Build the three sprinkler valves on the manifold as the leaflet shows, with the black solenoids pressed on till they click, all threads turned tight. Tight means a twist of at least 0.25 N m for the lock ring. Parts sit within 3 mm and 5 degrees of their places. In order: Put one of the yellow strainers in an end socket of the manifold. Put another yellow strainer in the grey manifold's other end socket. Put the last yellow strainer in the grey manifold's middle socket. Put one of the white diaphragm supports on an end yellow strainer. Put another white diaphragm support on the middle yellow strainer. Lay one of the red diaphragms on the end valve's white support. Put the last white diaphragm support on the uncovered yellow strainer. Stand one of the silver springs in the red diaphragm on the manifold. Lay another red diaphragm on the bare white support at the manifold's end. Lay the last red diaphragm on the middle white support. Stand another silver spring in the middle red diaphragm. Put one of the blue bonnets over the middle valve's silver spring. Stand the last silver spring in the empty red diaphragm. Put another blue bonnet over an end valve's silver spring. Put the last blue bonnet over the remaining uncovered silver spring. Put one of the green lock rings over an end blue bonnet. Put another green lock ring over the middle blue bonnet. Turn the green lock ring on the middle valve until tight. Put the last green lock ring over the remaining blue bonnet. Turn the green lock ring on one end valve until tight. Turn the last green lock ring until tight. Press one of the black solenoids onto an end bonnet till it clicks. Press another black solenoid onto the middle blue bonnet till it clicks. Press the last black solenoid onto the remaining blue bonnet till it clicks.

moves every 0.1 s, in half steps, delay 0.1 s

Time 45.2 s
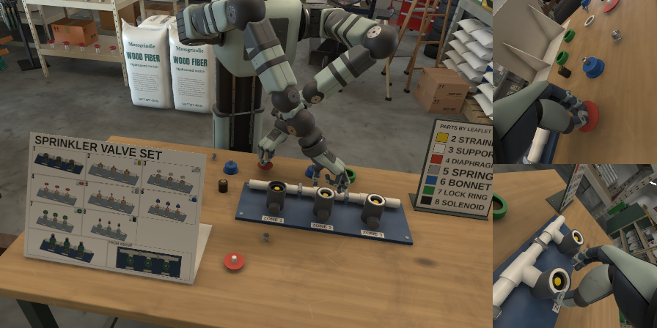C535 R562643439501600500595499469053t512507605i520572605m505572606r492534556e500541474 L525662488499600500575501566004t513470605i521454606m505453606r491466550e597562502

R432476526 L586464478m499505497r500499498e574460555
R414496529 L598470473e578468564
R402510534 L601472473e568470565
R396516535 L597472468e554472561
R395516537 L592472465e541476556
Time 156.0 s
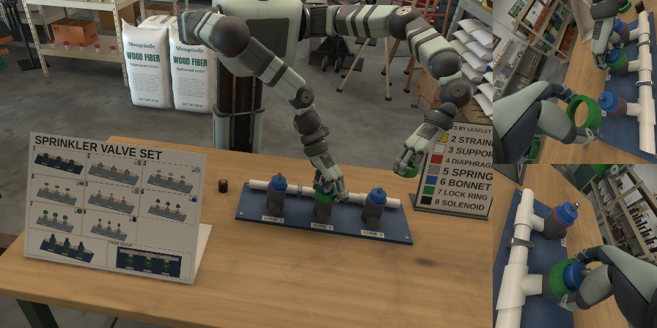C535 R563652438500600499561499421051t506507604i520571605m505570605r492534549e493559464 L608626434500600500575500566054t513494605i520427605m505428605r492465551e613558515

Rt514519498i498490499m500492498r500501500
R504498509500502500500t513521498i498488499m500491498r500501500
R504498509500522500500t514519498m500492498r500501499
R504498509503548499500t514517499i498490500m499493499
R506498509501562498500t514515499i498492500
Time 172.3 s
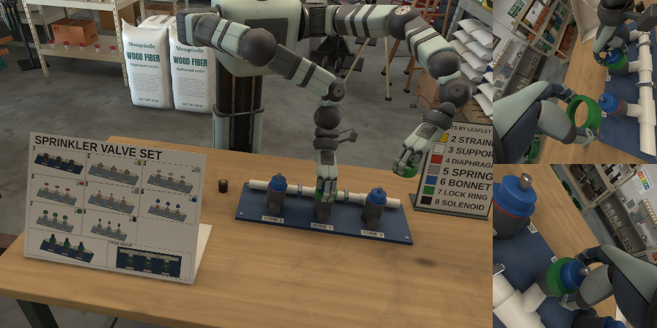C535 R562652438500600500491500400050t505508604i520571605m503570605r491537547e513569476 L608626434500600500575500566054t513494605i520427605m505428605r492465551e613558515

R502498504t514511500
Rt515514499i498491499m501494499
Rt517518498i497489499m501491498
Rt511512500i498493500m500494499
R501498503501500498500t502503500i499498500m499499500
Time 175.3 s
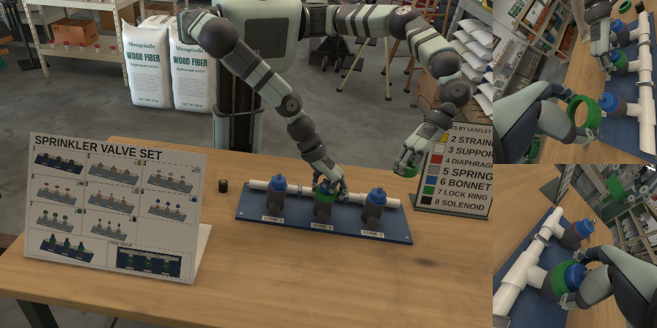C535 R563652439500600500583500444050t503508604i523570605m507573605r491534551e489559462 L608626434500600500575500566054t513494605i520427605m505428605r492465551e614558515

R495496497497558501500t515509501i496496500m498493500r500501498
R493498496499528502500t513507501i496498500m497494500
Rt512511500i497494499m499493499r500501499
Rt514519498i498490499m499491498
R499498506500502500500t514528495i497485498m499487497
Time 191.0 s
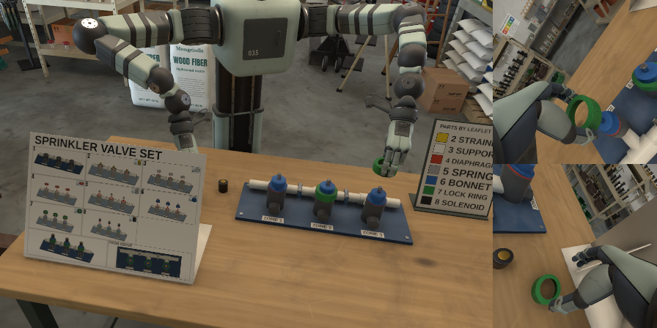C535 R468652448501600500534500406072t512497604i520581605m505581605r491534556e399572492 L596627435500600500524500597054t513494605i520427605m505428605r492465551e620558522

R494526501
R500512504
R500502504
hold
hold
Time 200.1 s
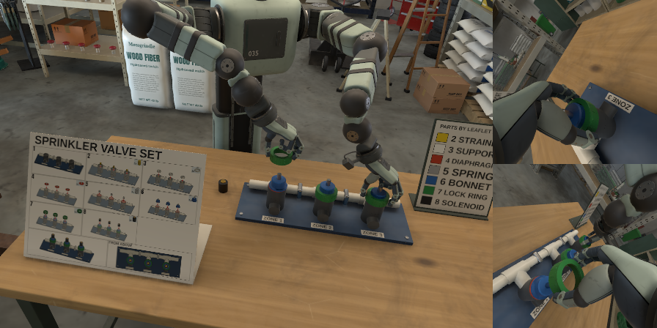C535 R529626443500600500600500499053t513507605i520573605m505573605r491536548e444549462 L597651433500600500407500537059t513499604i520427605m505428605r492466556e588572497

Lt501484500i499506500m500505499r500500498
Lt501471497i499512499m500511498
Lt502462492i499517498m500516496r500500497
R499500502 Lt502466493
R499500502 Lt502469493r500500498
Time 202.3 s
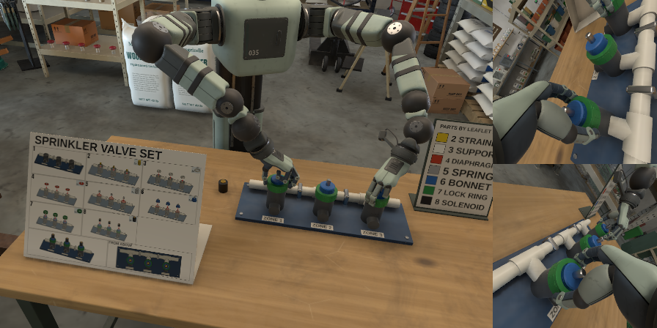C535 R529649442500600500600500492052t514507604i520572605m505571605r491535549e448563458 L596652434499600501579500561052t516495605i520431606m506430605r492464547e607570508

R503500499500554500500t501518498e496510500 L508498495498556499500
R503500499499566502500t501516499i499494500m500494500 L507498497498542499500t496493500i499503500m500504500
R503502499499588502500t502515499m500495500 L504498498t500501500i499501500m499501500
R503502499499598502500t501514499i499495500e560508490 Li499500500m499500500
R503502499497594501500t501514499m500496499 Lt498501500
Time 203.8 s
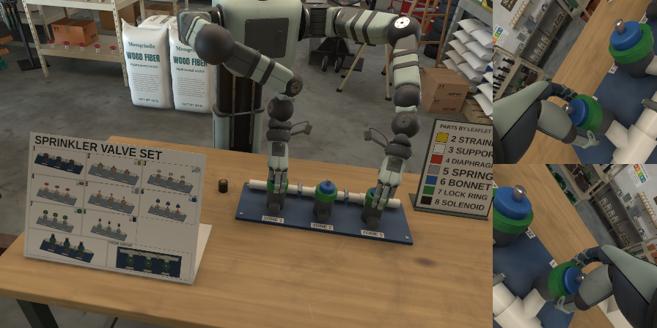C535 R530649442500600500497500400056t509502604i520571605m505571605r491537547e483561460 L597652434500600501517499599067t513501605i520421606m506421605r492466555e615564515

R496500500502424501500t502497500i500504500m500504500 L497498498500408500500
R494500501501412498500t501495500i500507500m500508500r500498503e408460493 L496500500500410500500
R494500501501412498500r500499504e416462500 L496498500500412500500
R496498502501410498500t500499500r500499504e436464505 L497500501500412500500t500498500i500503500m500503500
R501496503501402498500t500502501r500499505e449474506 L500502500501404498500t500495500i500505500m500505500
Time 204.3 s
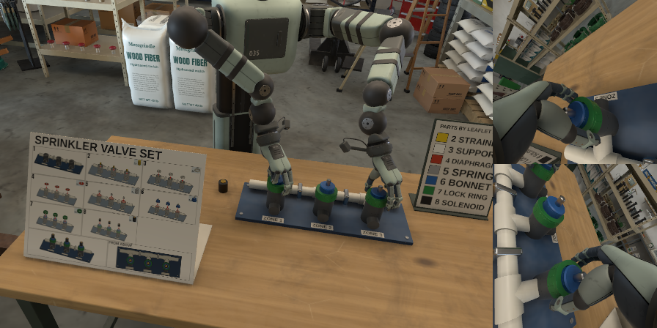C535 R530650442499600500562501421069t512497604i520578605m505578605r491535550e464550459 L597651433499600500437500577067t513501605i520421605m506421605r492466555e601567504

R502494501502396497500r500499504 L501502503501412498500i500505500e383532442
R500498500502392497500r500499504 L498500503500448500500t500501500i500505500m500505500
R499498502501390498500 L499498502500482500500t501500500i500501500m500502500
R502498504501390498500 Lt501489500i500505500m500505499r500500499
R502496504501392498500 Lt501475498i500510499m499510498r500500497
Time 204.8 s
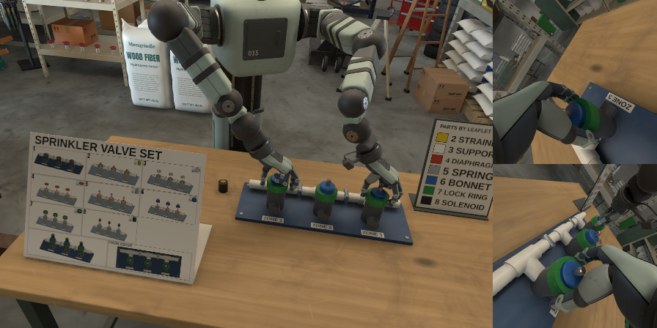C535 R529649442500600500600500508067t512499605i520579605m505579605r491534555e462551459 L596652433500600500407500537058t513498605i520427605m506427605r492466555e586571497

R501498503501392498500 Lt500502500i500501500m500501500r500500501
R499498502502392501500 Lt500492500i500502500m500504500r500500501
R501498503502392501500 Lt500480498i499509500m500510499r500500499
R501498503502392501500i500498500m500497501 Lt501467494i499515498m499515497
R500498504500392500500t501504500i500499500m500495500 Lt501469495i499513498
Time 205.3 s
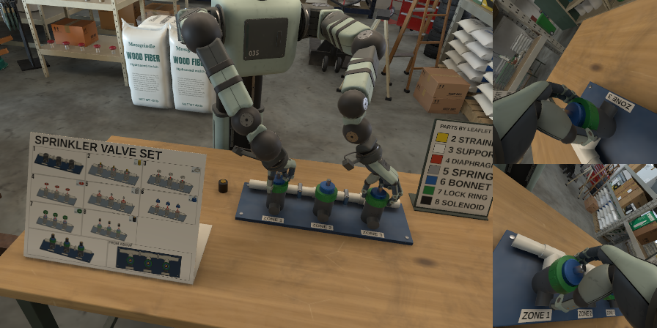C535 R530649441500600500544500590067t512499605i520579605m505579605r491534555e484559461 L597652433500600500407500537051t513495605i520432605m505430605r492466554e586571497

R500496504500408500500t501508500i500499500m500495500 Lt501472495r500500498
R498496503502448501500t501500500i500498500m500499500 Lt500477497i499509499m500511498r500500498
Rt500508501i500493501m500495500r500500499 Lt500481498i499507499m500509499r500500498
R496498502500498500500t501520500i499487501m500489499r500500497 L501498503t499485499i500505500m500507499r500500498
Rt502533495i499481500m500482497 Lt499488500i500504500m500505500r500500498
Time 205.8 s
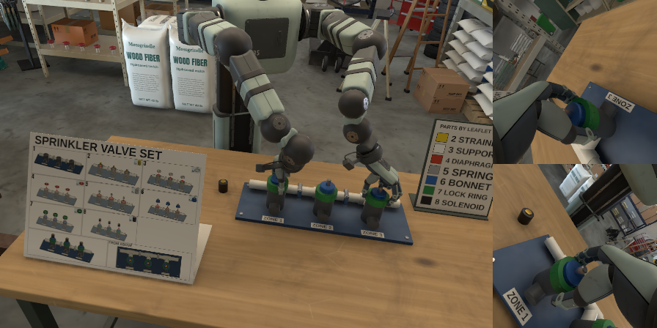C535 R530649442500600501491499600058t513507606i520577606m504576606r491534555e494564464 L597652433500600500407500537051t514495605i520432605m505430605r492466551e586571497

Lt499490500i500503500r500500498
R498498499499516502500t502529492i499480498m501481496r500500498 L501500503500512500500r500500498
R497500501499554502500r500500498 L501500503500552500500t499486499i499504500m500506499r500499498
R497500501498590499500t502528493r500500498 L500498504500588500500t499482498i499506499m500507498e600468547
R500500500498606499500t502526495i498483499m500484497r500500498 L501498506500604500500
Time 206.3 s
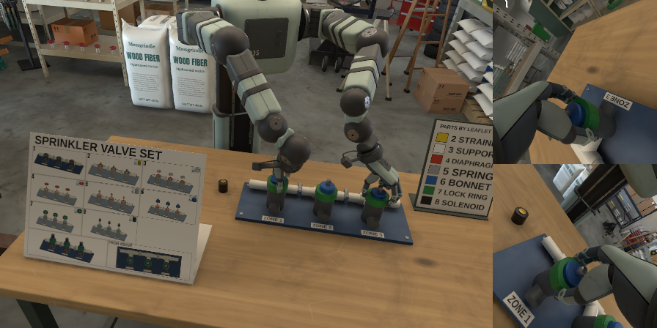C535 R530650442500600501516499599051t512511605i521575605m505574605r491534551e487560461 L597652433500600500420500560051t514496605i520432606m505431605r492465548e598566502

R500500500499612502500t502518497i498487499m500488498r500500498 L502498504498608499500t497483499r499499499
R500500500499612502500t502512499i498491500m500492499r500501498e401470489 L502498504498610499500t496486499i500505499m500506499
R500500500498612499500t501506499i498494500m500494499r500501498 L505498503498610499500t496488500i500504500m501505500
R500500500497612501500t500505500i499496500m500497500 L506498501498610499500t495490500i500503500m501504500
R502500501499610502500t500513499i499493500m500494500r500501499 L506498501498610499500t495491500
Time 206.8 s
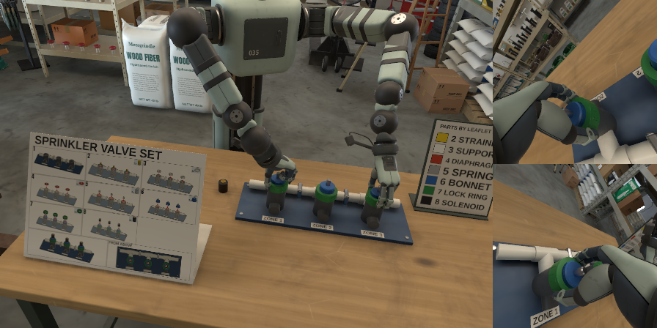C535 R529650442500600500593500537053t514508605i520574605m505573605r491535548e463552459 L596652434500600501507499600052t515495605i520431605m506430605r491464547e613562514

R503500499500610500500t500523497i499489500m499490499 L507498500498612499500t495489499i499504500
R503500499498602499500t501526496i499488500m499489499 L508498498498606499500t495485499i499506500m499507499
R503500499497582501500 L508498498497586501500t495483499i499507500m499508499
R504500498499564502500t502528494i498486499m500488498 L508498495497564501500t495484499
R504500498499556502500 L508498495498556499500t494486499
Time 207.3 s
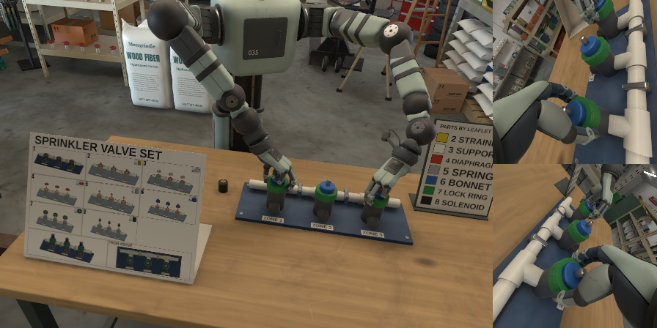C535 R529650442500600500587500450051t513508605i520572606m505571605r491536547e461549460 L596652434499600501583500556051t515494605i521431606m506429605r491464547e606572507

R504500498497554501500t501525496i499488499m500489498 L508498495498550499500t495490499i499506499m500506499
R504500498499566502500t501523496i499489499m500490498r500501499e557502502 L505498496498530499500t498497500i499502500m500502500
R504500498501580503500t501520497i499491499m500492499 Lt499501500i499500500m499500500
R504498498499588502500t501517498i499493499m500494499 Lm499500500
R505498496496594502500t501515499i499495500m500496500 Lt498501500i499500500m499500500
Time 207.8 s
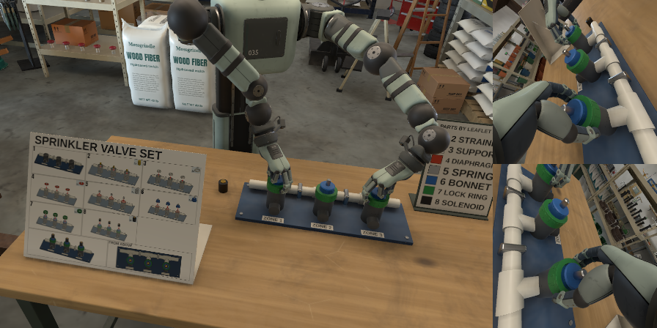C535 R529650442500600501541501409052t513506605i520571605m505570605r491537547e478549461 L597652434499600501595500530054t517495605i521428606m506428606r491464547e599581503

R502496497496584502500t501510500i500498500m500498500 L502498501498492499500t499501500m500499500
R501496498497548501500t501504500i500501500m500501500 L500498500498472499500t499503500i500499500m500497500
Rt502502500 L499498502500452500500t499506500i500493500m500492500r500501502
Rt502502500i500502500m500501500 L496496502500446500500t498505500i499493500m500494500r501502505e544452527
Rt502502500i500502500m500502500 L496494502500438500500t498502500r501502505
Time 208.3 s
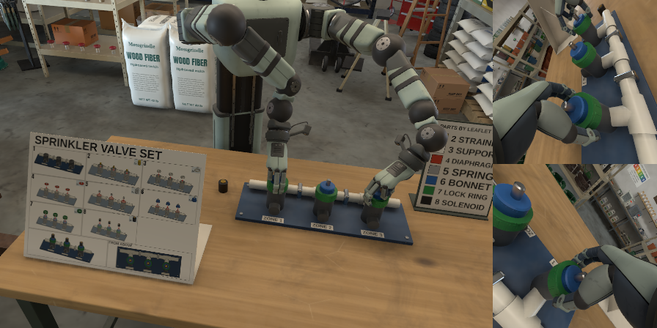C535 R530650442500600500495500400056t511502604i520570605m505570605r491537546e490552464 L597652433500600500585500553064t515500605i521422606m506422606r491465548e607570508

Rt502502500i500503500 L496496502500416500500i499499500r500501505
R500498500502484501500t503499501i500504500m500504500 L496496502499400502500i500501500r500500504
R500498500502448501500t503496500i500507500m500508500r500498503 L496496502499400502500e521488520
R497500501503420499500r500499504 L497498501500406500500i500501500r500500502
R494502501503412499500t500499500r500499504 L496500500501410498500
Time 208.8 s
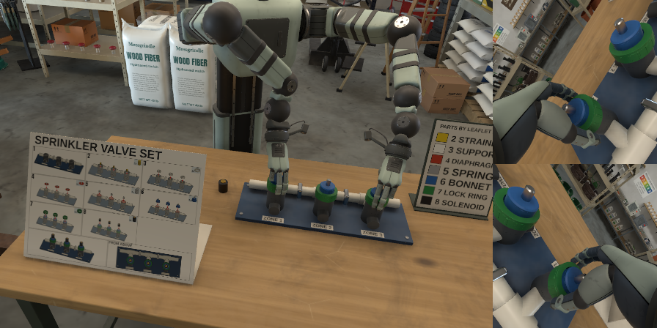C535 R530650442499600500520500402065t513499604i520577605m505576605r491535548e480549462 L597652434499600500518500598067t513500605i520421606m506420606r492466555e615563515

R496502502501410498500t499501500r500499505e397500484 L495498497498412499500
R498500503501408498500r500499504 L498498499498412499500
R501498503501404498500r500499504 L500500500500406500500m499500500
R501496503501400498500 L500498500500402500500t500499500i500502500m499502500
R501498503501398498500 L500500500502400501500t500495500i500504500m500506500
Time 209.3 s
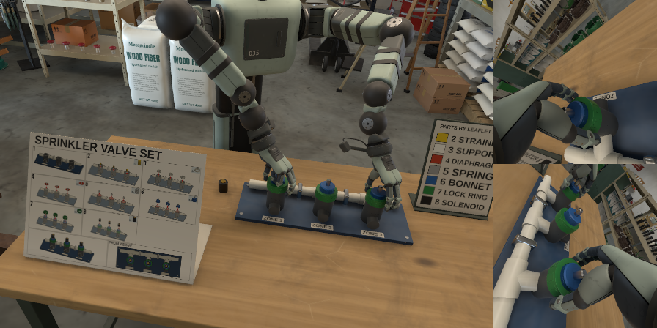C535 R530650442499600500587500451067t513499604i520579605m505579605r491534555e460549460 L597652433500600500438500578067t513500605i520421606m505420606r492466555e601566504

R502498501502394497500e501520494 L499502502502410501500t500492500i500504500m500504500
R501498503504392498500 L498500503500448500500t500501500i500504500m500504500
R499498502501392498500 Li500504500m500505500
R502498504500392500500 L504500505500496500500i500504500
R504498505500394500500 Lt500495500i500501500m500501499
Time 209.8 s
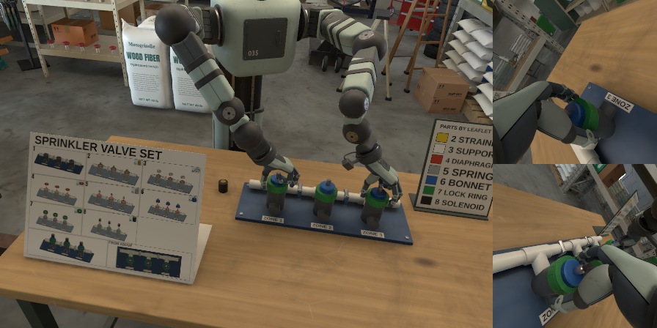C535 R529650441501600500588500547067t513499604i520579605m505579605r491534555e469554459 L597652433500600500407500538059t513500605i520427605m505428606r492466555e587571497

R500498504502394501500 Lt500501500m500501500
R498498503502392501500t500504500i500497500m500497500 Lt500499500i500502500m500501500
R498498503502392501500t500506500i500494500m500495500 L499498502t500489500i499506500m500506499r500500499
R500496504500406500500t500506500i500499500m500495500 Lt501474498i499512499m500512497r500500498
R499496502500448500500t500506500m501500500 Lt502464494i499517497m500518495r500500497
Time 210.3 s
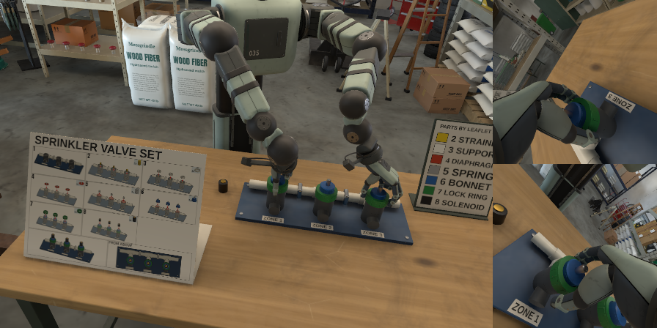C535 R530650442500600500507500600061t513503604i520578605m505577605r491534555e493563463 L597652433500600500407500537053t513496605i520431606m505430605r492466555e587572497

Rt500506500i500495500m501497500 Lt502467495i499514498m500516496
Rt501516499i499489500m500491499r500500498 Lm499517496r500500498
Rt502527496i499482500m500484498 Lt501472496i499512498m499515497r500500498
Rt502529493i499480499m500483497r500500497 Lt500475497i499511499m500514498r500500498
Rt501519497i499485500m501488499 Lt500478498i499510499m500512498r500500498
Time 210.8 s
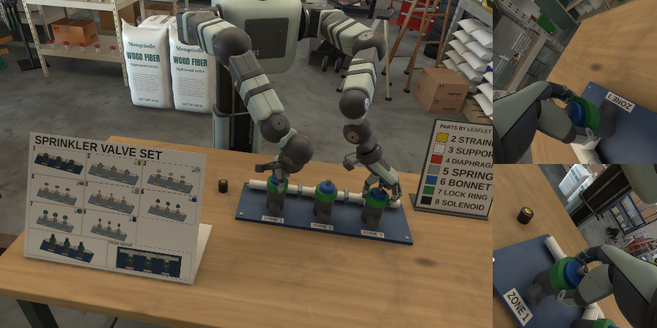C535 R530650442500600500493500600051t513512604i520576605m505575605r492534553e494564464 L597652433500600500407500537050t513496605i520433605m505431605r492466551e586572497

Rt501513498i499489500m501491499r500500498 L498496503t500480498i499508499m500511498r500500498
Rt501510499i499490500m501492499r500500498 Lt499481499r500499498
Rt501507500i499492501m500494500r500500498 Lt499482499i499507499m500510498r500499498
Rt500504500i499494501m500495500r500500498 Lt499483499
Rr500501498 Lt499482499r500499499
Rt501509499i499491500m500493499r500501498 L498496503500502500500t499481498i499508499r500499499
R497500501500532500500t501517497i499486499m500488498 L499496502500532500500m500511497r500499499
R496500502500574500500t502521496i499484499m500486498r500501499 L499496502500572500500
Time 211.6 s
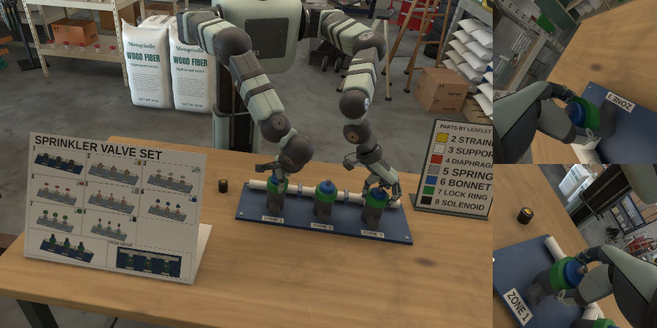C535 R530650442500600500495500600052t513511605i520577605m505576605r491535548e492563463 L597652433500600500409500540051t513496605i520432605m505431605r492465547e590570498

R496500502497602501500i499486500m500488499r500501499 L500496504498598499500t500483499i500507499m500510498
R499500502499610502500t502518497i499488500m501490499 L499496506498606499500t500484500i500505500m500508499
R501500503500612500500t501514498i499489500m501491499r500501499e402474484 L501496506498608499500t499486500e579482558
R501500503498612499500t500511499i499491501m500493500 L502496504500610500500t497487500i499505500m500508499
R501500503497610501500t499510499i499493500m500496500 L502496504498612499500i499506499
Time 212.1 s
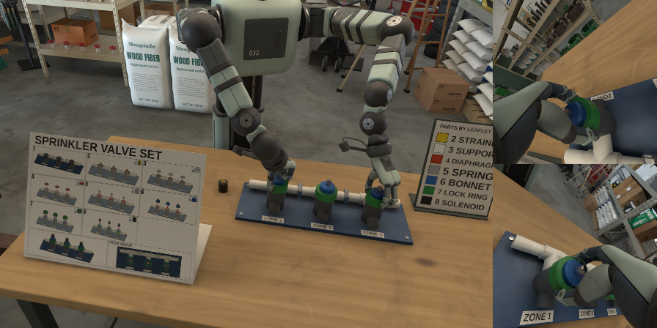C535 R529650442500600500578500562052t514510605i521575605m506574605r491536547e468554459 L596652433500600501477499597052t514496605i520432606m506431606r492464547e612562512

R502502501500608500500t499509499i499495500m500497500 L503496502498610499500t497484499i499507499m500510498
R502502501500608500500t500512499 L506496501498610499500t498480498i499509499m500512497
R502502501499610502500t500516498i499495500m500496499e476496501 L507496500498610499500t498479498i499510499
R504500500497596501500m500497500 L507496500498596499500t497480498m499512497
R504500500498572499500t501519498i499492500m499493500 L508496498500574500500t496482498i499509499m499511497
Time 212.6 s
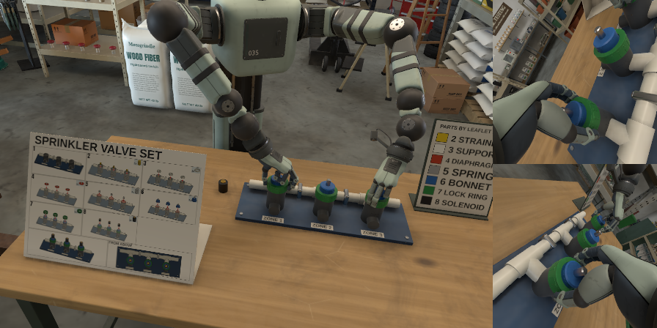C535 R529650442500600500594500467052t513508604i521573605m506573605r491536547e458550459 L596653434500600501571499571051t515495605i520432605m506431606r492464547e609568509

R506500499498558499500t501517498m499494500 L509496496500558500500t495483499i499508499m499511498
R506500499497556501500 L508496495498554499500t495485499i499507499m500510498
R504500498499564502500t502516499i499494500m500496500 L507496497498540499500t497493500i499504500m500505499
R504502498501576503500t502515499 Lt499500500i500501500m500501500
R505500496499586502500 Lt499501500i499500500m499500500
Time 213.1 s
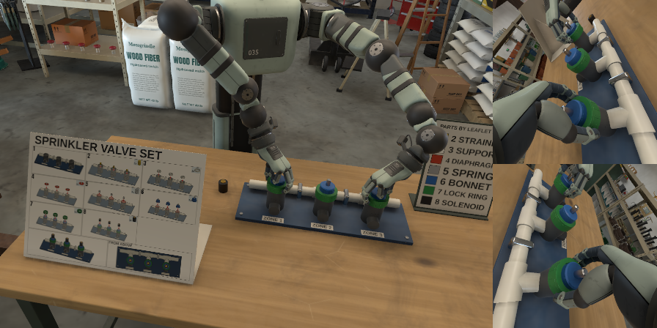C535 R529650443500600500559500419052t513507605i521572605m505571605r491536547e471549460 L596653434500600501595500530052t516495605i521431605m506430606r492464547e599581503

R505500496497592501500t502515499e606524515 Lm499500500
R505498496497594501500t502514499i499496500 L503498499498498499500t499501500i499500500m499500500
R502498497497564501500t502507500i500499500m500499500 L503498499498480499500t499502500m500499500
R502498497497526501500t501501500i500502500m500501500 L502498501499456502500t499505500i500496500m500495500r500500501
Rm500502500 L499496502499444502500t498505500i499492500m500491500r500501504
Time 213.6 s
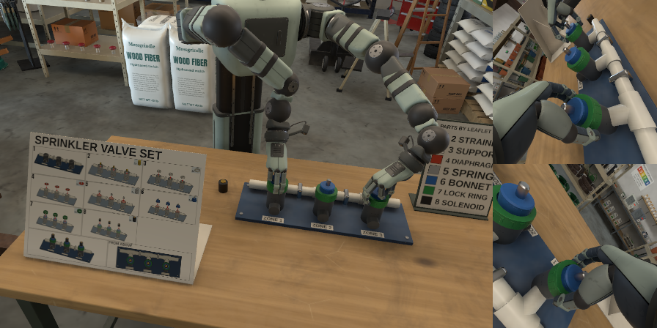C535 R530650442500600500495500400054t510503604i520570605m505570605r491536547e490553464 L597652433500600500592500540058t515498605i521427605m505427606r492464547e604574506

Rt502502501i501503500m500503500 L496496502500438500500i499492500m500493500r500501504e544462532
Rt502502501 L496496502500422500500t498500500i499496500m500497500r500501505
R499498502500494500500t503501501i500503500m500503500 L498496503500404500500i500500499r500501504
R499500502500460500500t503499500i500506500m500507500r500499502 L496496502499400502500i500501500r500501504
R497502501502424501500t503498500r500498505 L497498501500404500500i500501500
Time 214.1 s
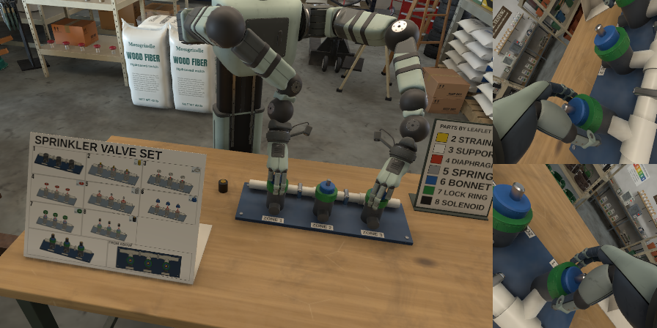C535 R530650442500600500500500400061t511500605i521574605m505574605r491536547e487552463 L597652434500600500541500591068t513501605i520420605m505420606r492466553e615564515

R494502501502412501500i500504500r500498505 L496498500500408500500m500501499
R494500501503410499500t500499500r500499505 L494496499500412500500
R496498502502410497500t499500500i499501500r500499504e400504488 L498498499500412500500e461512464
R500498504502406497500t499501500 L500500500500408500500
R501498503501400498500 L500502500500402500500i500502500m500502500
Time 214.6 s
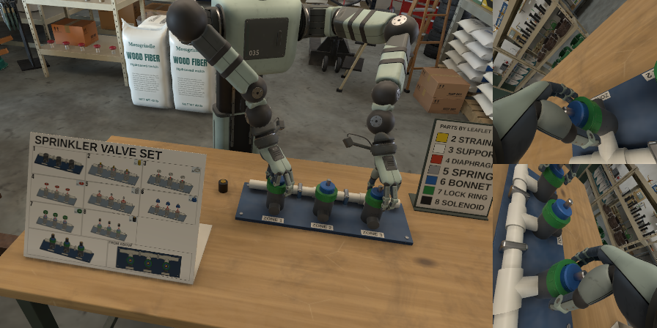C535 R529650442499600500572501431068t513498604i520579605m505579605r492534554e462550459 L597652433500600500458500591067t513501605i520421605m505421605r492466555e607565508

R502498501501398498500r500500501 L501500498500400500500t500497500i500505500m500505500
R499498502502396497500e493518496 L499502502502402501500t500493500
R499498502502392497500 L498502503502434501500t500491499i500505500m500505500e406526459
R499498502501392498500 L497500505t500502500i500505500m500505500
R502496504501392498500 L502496504498496499500t500496500
